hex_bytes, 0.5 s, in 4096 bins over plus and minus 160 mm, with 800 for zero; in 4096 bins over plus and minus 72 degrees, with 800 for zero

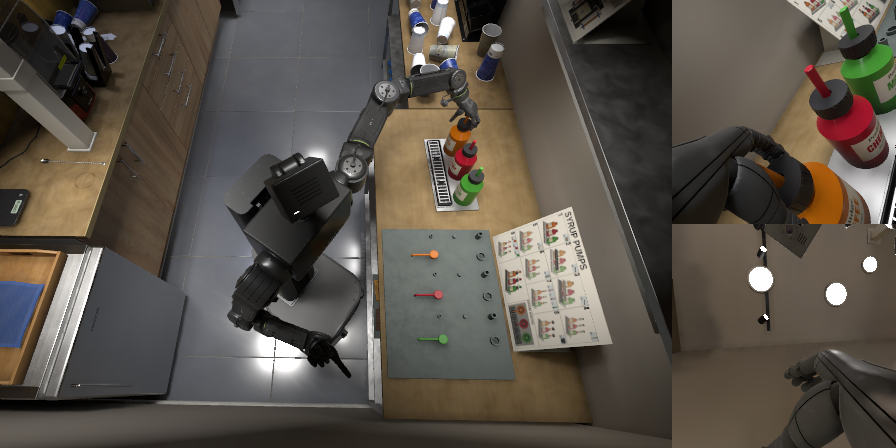R -7 903 40, 55 -57 -61, -45 -82 36, 81, tips 13 -10 103, 18 89 104, 3 90 105, -11 90 102, -24 88 86. L 484 1099 937, 0 100 0, -89 0 45, 72, tips 13 6 105, 20 -77 106, 6 -81 105, -8 -34 55, -17 -32 50. Base. Camera 1275, -1 91 42, 100 1 0

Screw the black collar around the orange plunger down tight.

7F88067FB8008008000008008008008008008008008008008008008008008008008047EC7E580781125D0C38008008007FC7A27F17FF7C87FF800800800800800800800800800
